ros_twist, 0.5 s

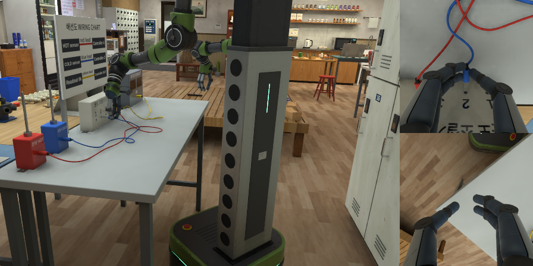R 491 -217 108, 0 0 -100, -20 98 0, 25, tips 0 -22 146, 12 20 147, -12 20 147. L 347 414 55, 2 3 -100, -66 75 1, 6, tips 0 13 145, 12 -9 146, -12 -11 147. Base. Camera -994 957 437, 75 -58 -31, -60 -80 3

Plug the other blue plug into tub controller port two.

right_twist: {linear: {x: 0.000, y: 0.000, z: 0.000}, angular: {x: 0.00, y: 0.00, z: 0.00}}
right_gripper: {position: 0.025}
right_thumb: {thumb_x: 0.000, thumb_y: 0.000, thumb_z: 0.000}
right_index: {index_x: 0.000, index_y: 0.000, index_z: 0.000}
right_middle: {middle_x: 0.000, middle_y: 0.000, middle_z: 0.000}
left_twist: {linear: {x: 0.027, y: 0.027, z: 0.000}, angular: {x: 0.00, y: 0.00, z: 0.00}}
left_gripper: {position: 0.000}
left_thumb: {thumb_x: 0.000, thumb_y: 0.000, thumb_z: 0.000}
left_index: {index_x: 0.000, index_y: 0.000, index_z: 0.000}
left_middle: {middle_x: 0.000, middle_y: 0.000, middle_z: 0.000}
cmd_vel: {linear: {x: 0.000, y: 0.000}, angular: {z: 0.000}}
